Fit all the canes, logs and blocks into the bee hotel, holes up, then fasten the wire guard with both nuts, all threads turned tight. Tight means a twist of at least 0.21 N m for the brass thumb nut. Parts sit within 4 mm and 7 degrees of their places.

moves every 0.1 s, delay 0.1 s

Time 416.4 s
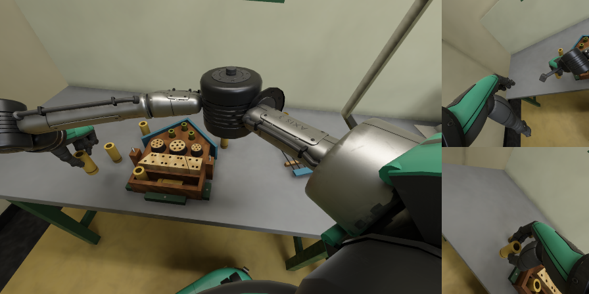C548 R413595324497600500476499597023t515530624i523568625m506567625r490543556l478542551e505539315 L384525275500600500531500405096t515512623i521394624m504394625r487393622l472396602e381525182 E472543

R501526500
R501515499
R500507499e502510498
R500503500e502511498
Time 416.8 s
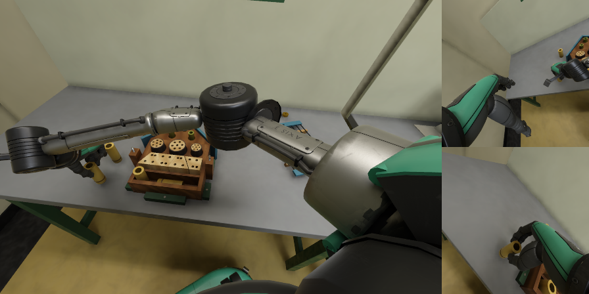C548 R413605324497600500476499597023t515530624i523568625m506567625r490543556l478542551e505546314 L384525275500600500531500405096t515512623i521394624m504394625r487393622l472396602e381525182 E472543

R501501500
hold
R500500500
hold
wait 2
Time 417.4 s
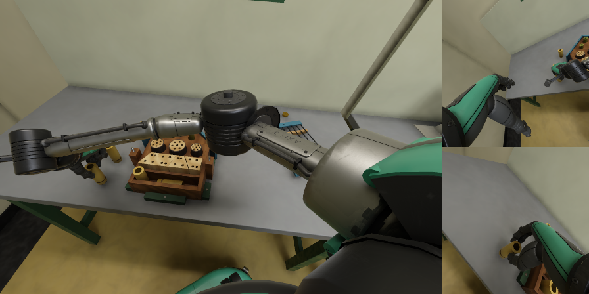C548 R413606324497600500476499597023t515530624i523568625m506567625r490543556l478542551e505548314 L384525275500600500531500405096t515512623i521394624m504394625r487393622l472396602e381525182 E472543

R500502500
R500505500501500500500
R500506500
R500505500
R500504500
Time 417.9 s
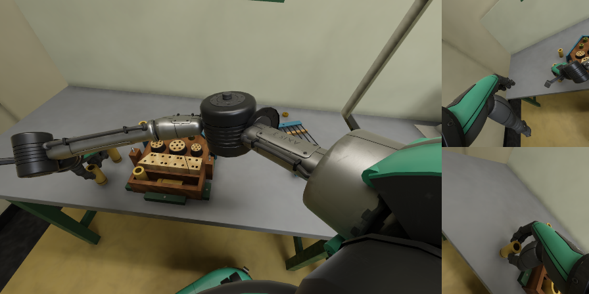C548 R413607324497600501476498597023t515530624i523568625m506567625r490543556l478542551e505549313 L384525275500600500531500405096t515512623i521394624m504394625r487393622l472396602e381525182 E472543

hold
hold
hold
Rt501505499i500496499m500498500
Rt500499500i500499500m500499500
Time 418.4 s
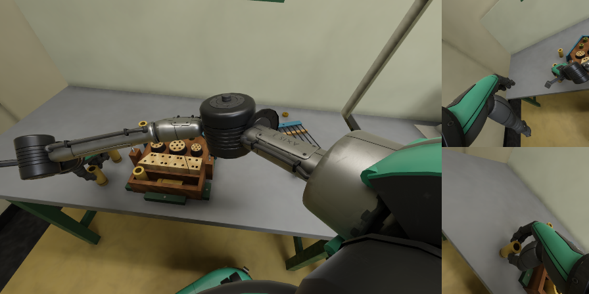C548 R413608324497600501476498597023t515530624i523568625m506567625r490543556l478542551e505550313 L384525275500600500531500405096t515512623i521394624m504394625r487393622l472396602e381525182 E472543

Ri500501500m500501500
Rt500499500i500502500m500502500
Rt500499500i500503500m500503500
Rt500498500i500503500m500503500
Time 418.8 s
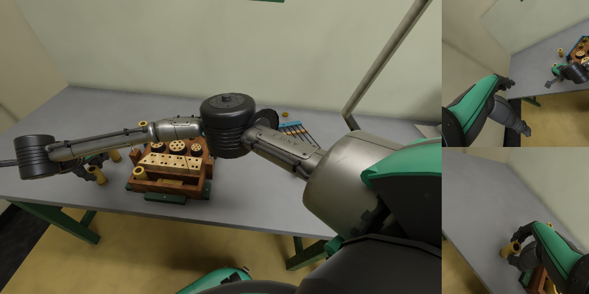C548 R413608324497600501476498597026t514528624i524569625m506568625r490543556l478542551e505550313 L384525275500600500531500405096t515512623i521394624m504394625r487393622l472396602e381525182 E472543

Rt500490500i500508500m500509500r500499504l501498502
Rt501487500i500509500m500510500l500499503
Rr500498507l500498506
Rr500500504
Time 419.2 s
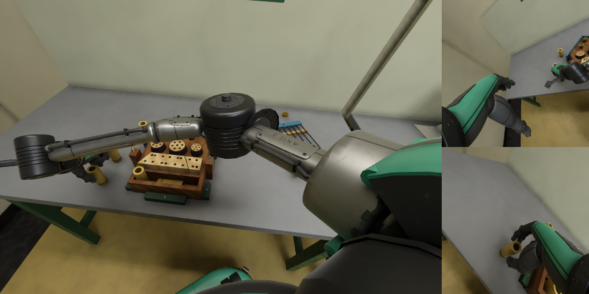C548 R413608324497600501476498597042t514520624i524577626m506577625r490542559l479540553e505550313 L384525275500600500531500405096t515512623i521394624m504394625r487393622l472396602e381525182 E472543

Rm501501500r500501503l500500503
Rr500500502l501500502
hold
hold
R501493500r500499501l500500501
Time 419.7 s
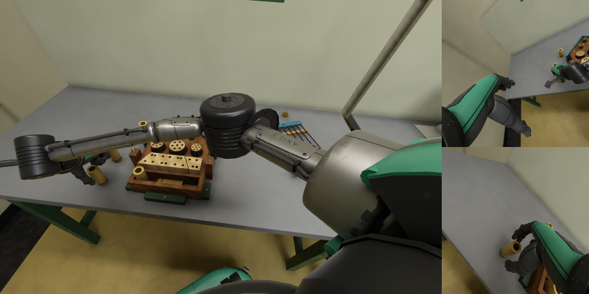C548 R413608324497600501476498597051t515514624i524580625m507580625r490541564l479539558e505550313 L384525275500600500531500405096t515512623i521394624m504394625r487393622l472396602e381525182 E472543

R501484500
R501469500r500499501
R501458500
R500456500500500498500r500500501e498478503
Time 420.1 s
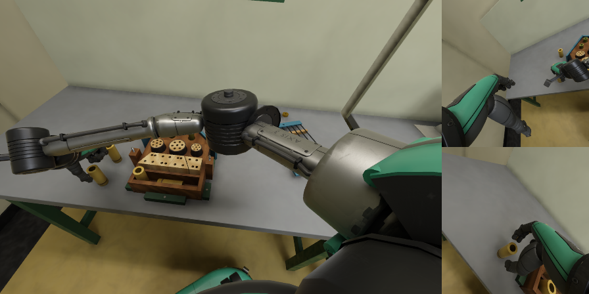C548 R413602324497600501476498597051t515514624i524580625m507580625r490540565l478539559e505547314 L384525275500600500531500405096t515512623i521394624m504394625r487393622l472396602e381525182 E472543

R500462500499500497500e496479501
R500472499
R500483499
R500492500500500499500
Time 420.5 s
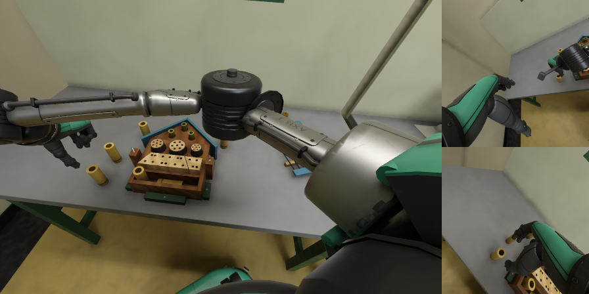C548 R413587324499600500476499597051t515514624i524580625m507580625r490540566l479539559e505540315 L384525275500600500531500405096t515512623i521394624m504394625r487393622l472396602e381525182 E472543

hold
hold
hold
R499506500
R498514500t500505500i500497500m500498500r500500499
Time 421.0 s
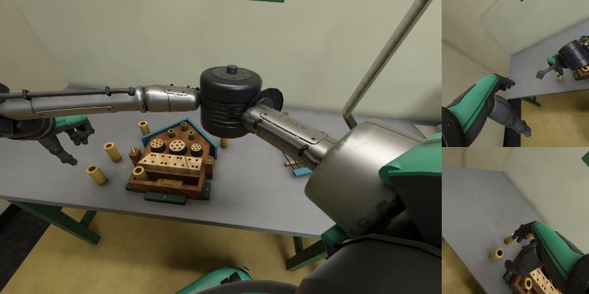C548 R413585324500600500476499597051t515514624i524580625m507580625r490540566l479539559e504539315 L384525275500600500531500405096t515512623i521394624m504394625r487393622l472396602e381525182 E472543

R498524501t500502500i500498500r499500500
R499528501499500500500t500502500i500499500m500499500r499500500
R500523501t500506500i500497500m500497500r500500499l500500499
R500514500t500500501i500499500m499500500r501500500l501500500
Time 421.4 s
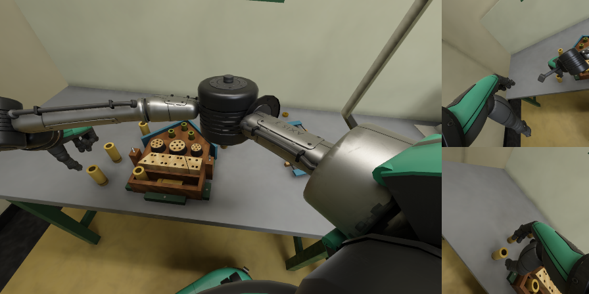C548 R413593324500600500476500597047t515517624i524578625m507578625r490540566l478539559e504543314 L384525275500600500531500405096t515512623i521394624m504394625r487393622l472396602e381525182 E472543

R500506500t500504500i500497500m500498500r500500499
R500503500t500498500i500499500r500500501
R500501500
Ri500501500
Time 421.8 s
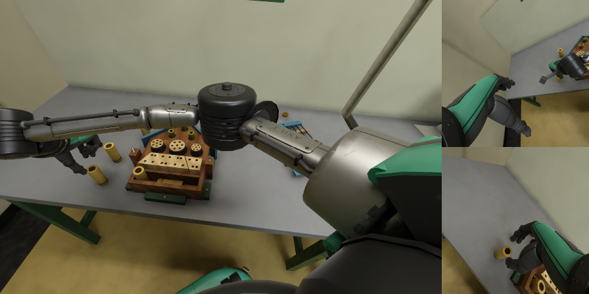C548 R412597324500600499476501597041t515520624i524575626m506576625r490540565l479539559e504545313 L384525275500600500531500405096t515512623i521394624m504394625r487393622l472396602e381525182 E472543

hold
hold
R501505500t500503500i500498500m500499500
R501511501501500500500t500507499i500496499m500497499r500500498l500500499
R500516501t500504500i500496500m500496500r499500500l500499500e499504498
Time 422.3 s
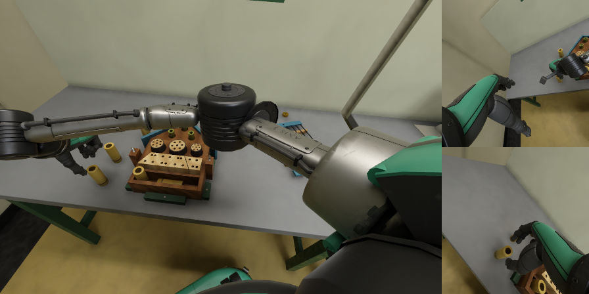C548 R412598324500600500476500597043t515518624i524576626m507576625r490540566l479539559e504545313 L384525275500600500531500405096t515512623i521394624m504394625r487393622l472396602e381525182 E472543

R500517500t500503500i500498500m500498500r500500499e499504498
R500514500t500499501m500500501r500500501l500500501
R500509500t500501500i500499500
R500503500t500506499i500496500m500497500r500500499l500500499
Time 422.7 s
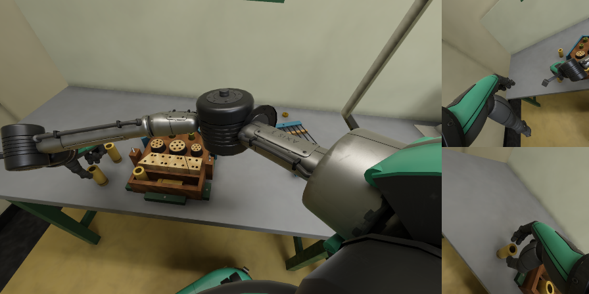C548 R413605325500600500476500597035t515522624i524572625m506573625r490540565l479539559e503548313 L384525275500600500531500405096t515512623i521394624m504394625r487393622l472396602e381525182 E472543

Rt500501500i500499500m500499500r500500501l501500500
Rt500506499i500498499m500497499r500500499l500500499
R500500500t500500501i500498500m500498500r500500501l500500501
Rt500503500i500496500m500496500
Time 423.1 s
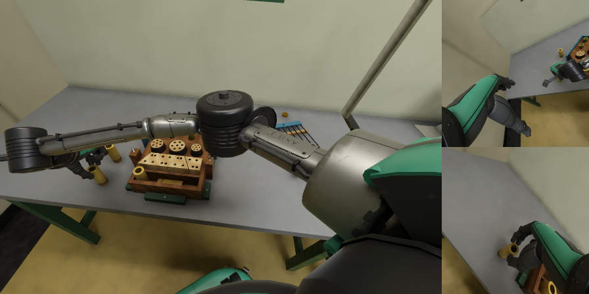C548 R413605325500600500476500597030t515525624i524570625m506571625r490540566l479539559e503548312 L384525275500600500531500405096t515512623i521394624m504394625r487393622l472396602e381525182 E472543

Rm500496501
Rt500501500i500501500m499500500
Rt500506498i500499499m500499499r500500499l500500499
Rt501512497i499496499m500497498r500500497l501500497
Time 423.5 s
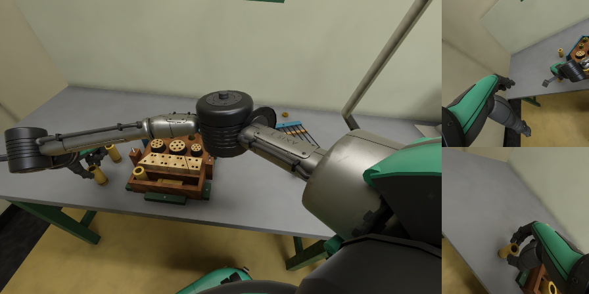C548 R412606325500600500476500597026t515527624i524568625m506568626r490540566l478539560e503548312 L384525275500600500531500405096t515512623i521394624m504394625r487393622l472396602e381525182 E472543

Rt501513497i499493499m500494498
Rr500500497l501501497
Ri499492498m500493498r500500497l501501497
Rt501512497r500500497
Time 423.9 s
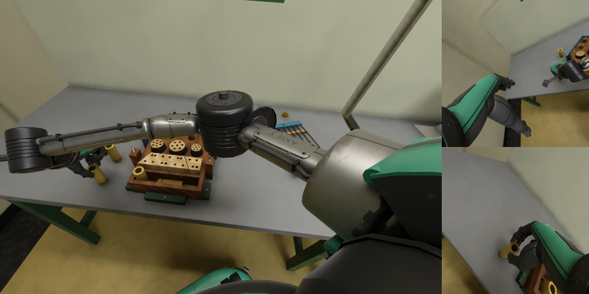C548 R412606325500600500476500597023t515530624i524568625m506568625r490540563l479539557e503548312 L384525275500600500531500405096t515512623i521394624m504394625r487393622l472396602e381525182 E472543

Rr500500497l500500498
Rm500495499r500500497l500500498
hold
Rt501512497i499494499r500501498l500501498
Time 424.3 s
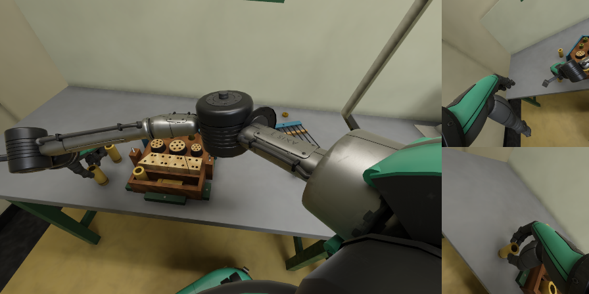C548 R412606325500600500476500597023t515529624i524567625m506567625r490540560l479540554e503548312 L384525275500600500531500405096t515512623i521394624m504394625r487393622l472396602e381525182 E472543

hold
R500498500t501510497r500501498l500501498
R500493500m500496498r500501499
R500486500t501509498i499495499l500501499
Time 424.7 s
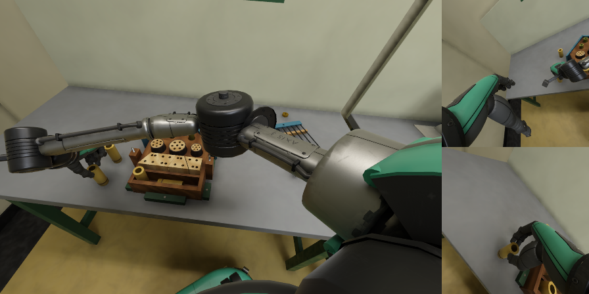C548 R412605325500600500476500597023t515529624i524567625m506567625r490541557l478541551e503548312 L384525275500600500531500405096t515512623i521394624m504394625r487393622l472396602e381525182 E472543

R501471500t501508498r499501499
R501457500t501509498r499501499
R505444499t501510498r499501499e503473508
R512441498e509463512
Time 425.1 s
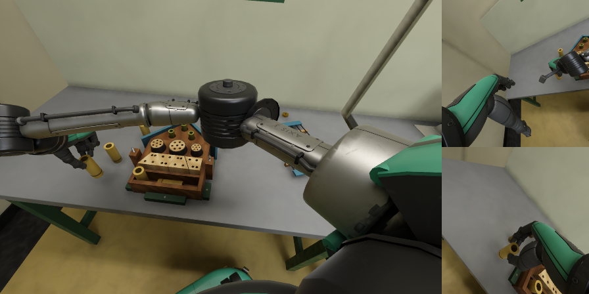C548 R413592325500600500476500597023t515529624i523567625m506567625r490542556l478542551e504544314 L384525275500600500531500405096t515512623i521394624m504394625r487393622l472396602e381525182 E472543

R532454498e527468521
R552472497e544483527
R565488496t500509497m500496499r500501500e553497527
R569497495t500508498e557502523
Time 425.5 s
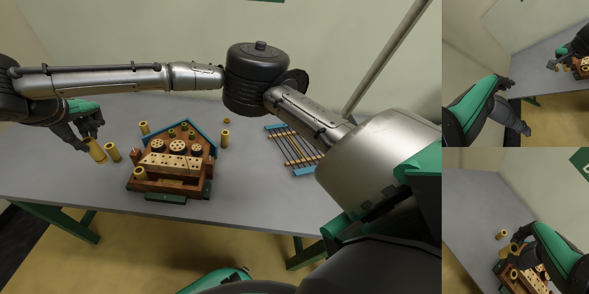C548 R428575324499600501476499597023t515529624i523567626m506567625r489542556l478542551e514532322 L384525275500600500531500405096t515512623i521394624m504394625r487393622l472396602e381525182 E472543

R568502496t500507498m500497499e558504518
R564505496t501508498e557505513
R553511496e547507507
R540516496e536507503
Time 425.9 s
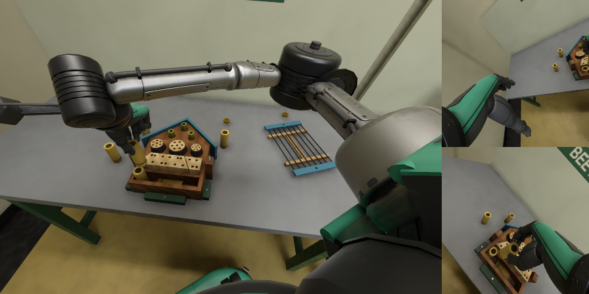C548 R454576322499600501476499597023t515529624i523567626m506567625r490543556l478542551e537534329 L384525275500600500531500405096t515512623i521394624m504394625r487393622l472396602e381525182 E472543

R523516498
R510513499
R502507500
R501505500
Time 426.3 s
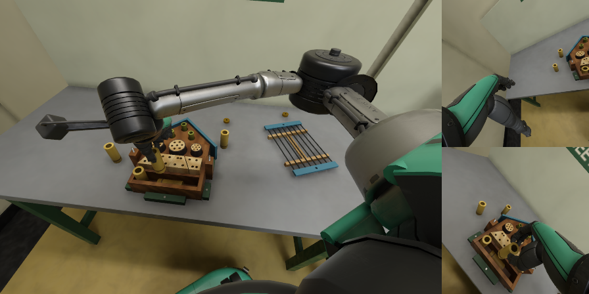C548 R462582321500600500476500597023t515529624i523567626m506567625r490543556l478542551e547536330 L384525275500600500531500405096t515512623i521394624m504394625r487393622l472396602e381525182 E472543

R501502500
hold
hold
hold
hold
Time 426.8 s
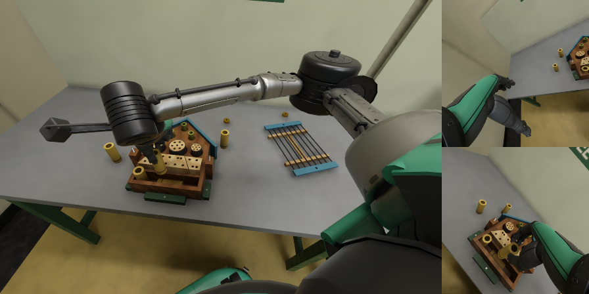C548 R462583321500600500476500597023t515529624i523567626m506567625r490543556l478542551e547537330 L384525275500600500531500405096t515512623i521394624m504394625r487393622l472396602e381525182 E472543

R500502499501500502500
R501505498501500504500
R502509498500500504500
R501511500
R498512500
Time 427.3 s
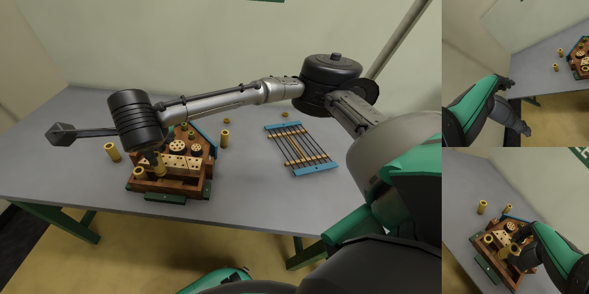C548 R463585321496600501476498597023t515529624i523567626m506567625r490543556l478542551e549538330 L384525275500600500531500405096t515512623i521394624m504394625r487393622l472396602e381525182 E472543

R497511500
R497507500
R498504500
R499502500
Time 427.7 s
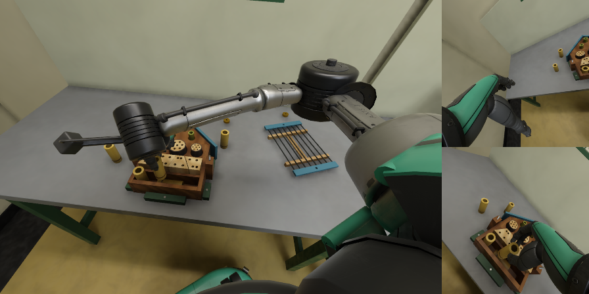C548 R462589321496600500476499597023t515529624i523567626m506567625r490543556l478542551e549541330 L384525275500600500531500405096t515512623i521394624m504394625r487393622l472396602e381525182 E472543

hold
hold
hold
R500501501
R501502501
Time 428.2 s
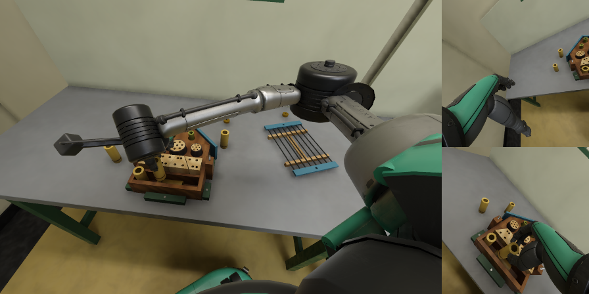C548 R461590321496600500476499597023t515529624i523567626m506567625r490543556l478542551e548541330 L384525275500600500531500405096t515512623i521394624m504394625r487393622l472396602e381525182 E472543

R501505500
R500507500
R500508500
R500507500
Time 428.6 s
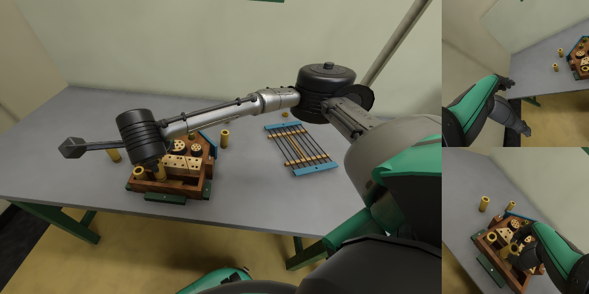C548 R461592321496600500476499597023t515529624i523567626m506567625r490543556l478542551e549542329 L384525275500600500531500405096t515512623i521394624m504394625r487393622l472396602e381525182 E472543

hold
R500501500
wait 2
R501505499
R501510499
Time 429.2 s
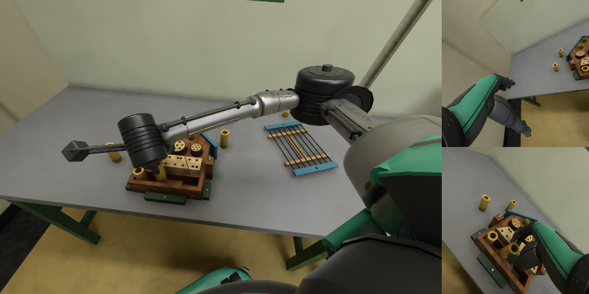C548 R461593321496600500476499597023t515529624i523567626m506567625r490543556l478542551e549543329 L384525275500600500531500405096t515512623i521394624m504394625r487393622l472396602e381525182 E472543

R500515499e499505499
R500515500e499503499
R500511500t502509498i500494498m499497499
hold
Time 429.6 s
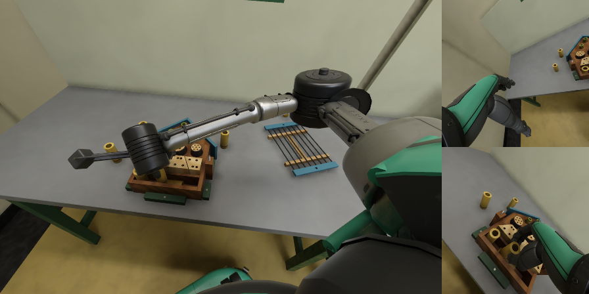C548 R461598321495600500476498597023t515529624i523567626m506567625r490543556l478542551e549544329 L384525275500600500531500405096t515512623i521394624m504394625r487393622l472396602e381525182 E472543

hold
R500501500t502511497
Rt502512497i499493498m500496499
hold
R500500500t502512497
R500495500
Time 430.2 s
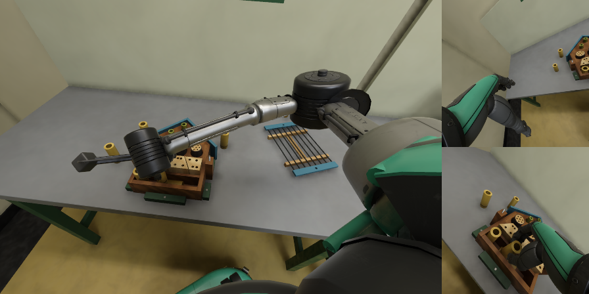C547 R461600321495600500476499597022t516529624i524567625m505567624r490543556l478542551e549545329 L384525275500600500531500405096t515512623i521394624m504394625r487393622l472396602e381525182 E472543

R500489500
R500481500
R501477500
R501481500
